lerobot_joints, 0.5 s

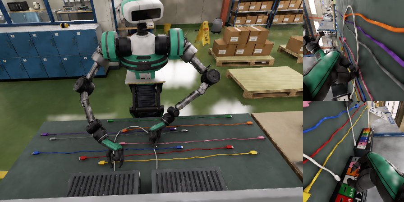R joints 37 38 -47 79 80 -34 -96, 602 -152 64, 70 0 -72, 1 100 0, 12, tips 15 28 124, 15 66 126, 6 44 74, -10 41 66, -21 39 59. L joints 37 47 -77 104 27 -17 -37, 441 46 14, 71 -8 -70, 11 99 0, 0, tips 15 -41 126, 16 -56 127, 6 -43 67, -10 -40 59, -21 -41 54. Torso joints 337. Base. Camera 1079 38 795, -81 0 -59, 2 100 -3
{"right_j1.pos": 36.8, "right_j2.pos": 37.6, "right_j3.pos": -46.9, "right_j4.pos": 78.7, "right_j5.pos": 79.9, "right_j6.pos": -33.8, "right_j7.pos": -95.9, "right_grip.pos": 13, "right_thumb_x.pos": 14.7, "right_thumb_y.pos": 27.6, "right_thumb_z.pos": 123.9, "right_index_x.pos": 15.3, "right_index_y.pos": 65.9, "right_index_z.pos": 125.6, "right_middle_x.pos": 6.5, "right_middle_y.pos": 43.7, "right_middle_z.pos": 74.3, "right_ring_x.pos": -10.2, "right_ring_y.pos": 40.5, "right_ring_z.pos": 65.7, "right_little_x.pos": -21.2, "right_little_y.pos": 39.1, "right_little_z.pos": 59.4, "left_j1.pos": 37.2, "left_j2.pos": 47.4, "left_j3.pos": -77.2, "left_j4.pos": 104.1, "left_j5.pos": 27.2, "left_j6.pos": -16.6, "left_j7.pos": -36.9, "left_grip.pos": 0, "left_thumb_x.pos": 15.1, "left_thumb_y.pos": -41.4, "left_thumb_z.pos": 125.7, "left_index_x.pos": 16.5, "left_index_y.pos": -55.7, "left_index_z.pos": 126.7, "left_middle_x.pos": 6.4, "left_middle_y.pos": -43.5, "left_middle_z.pos": 67.2, "left_ring_x.pos": -9.5, "left_ring_y.pos": -40.0, "left_ring_z.pos": 59.3, "left_little_x.pos": -21.2, "left_little_y.pos": -40.6, "left_little_z.pos": 53.8, "t1.pos": 336.5, "forward.pos": 0.0, "left.pos": 0.0, "turn_left.pos": 0.0}

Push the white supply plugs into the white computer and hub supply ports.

{"right_j1.pos": 36.8, "right_j2.pos": 37.5, "right_j3.pos": -46.9, "right_j4.pos": 78.7, "right_j5.pos": 79.9, "right_j6.pos": -33.9, "right_j7.pos": -95.9, "right_grip.pos": 13, "right_thumb_x.pos": 14.7, "right_thumb_y.pos": 27.0, "right_thumb_z.pos": 124.0, "right_index_x.pos": 15.4, "right_index_y.pos": 66.7, "right_index_z.pos": 125.6, "right_middle_x.pos": 6.4, "right_middle_y.pos": 43.6, "right_middle_z.pos": 74.3, "right_ring_x.pos": -10.3, "right_ring_y.pos": 40.5, "right_ring_z.pos": 65.7, "right_little_x.pos": -21.6, "right_little_y.pos": 39.1, "right_little_z.pos": 59.5, "left_j1.pos": 26.1, "left_j2.pos": 50.7, "left_j3.pos": -70.9, "left_j4.pos": 112.7, "left_j5.pos": 17.3, "left_j6.pos": -20.2, "left_j7.pos": -33.0, "left_grip.pos": 0, "left_thumb_x.pos": 16.8, "left_thumb_y.pos": -61.6, "left_thumb_z.pos": 118.6, "left_index_x.pos": 20.8, "left_index_y.pos": -32.3, "left_index_z.pos": 117.8, "left_middle_x.pos": 6.4, "left_middle_y.pos": -44.5, "left_middle_z.pos": 63.3, "left_ring_x.pos": -10.5, "left_ring_y.pos": -41.7, "left_ring_z.pos": 56.7, "left_little_x.pos": -21.2, "left_little_y.pos": -41.5, "left_little_z.pos": 51.2, "t1.pos": 336.5, "forward.pos": 0.1, "left.pos": -0.1, "turn_left.pos": 0.0}
